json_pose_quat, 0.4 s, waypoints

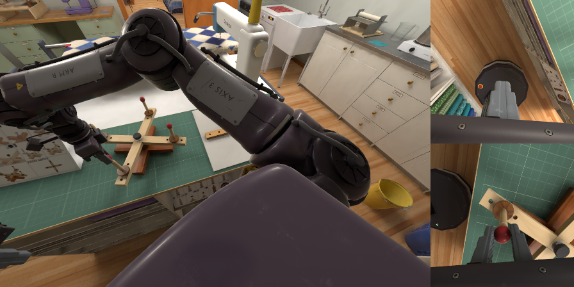R 555 50 217, 0 0 -100, 100 -10 0, 22. L 384 266 263, 0 0 -100, 50 -86 0, 0. Base. Head -44 54. Camera 109 -48 656, 42 -41 -81, -69 -72 0
{"right": {"position": [0.555, 0.050, 0.217], "rotation": [0.002, -0.741, -0.671, 0.001], "gripper": 0.022}, "left": {"position": [0.384, 0.266, 0.263], "rotation": [0.000, 0.965, 0.261, 0.001], "gripper": 0.000}, "base": [0.000, 0.000, 0.000], "head": [-0.764, 0.943]}

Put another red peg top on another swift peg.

{"right": {"position": [0.556, 0.049, 0.211], "rotation": [0.004, -0.741, -0.671, 0.001], "gripper": 0.000}}
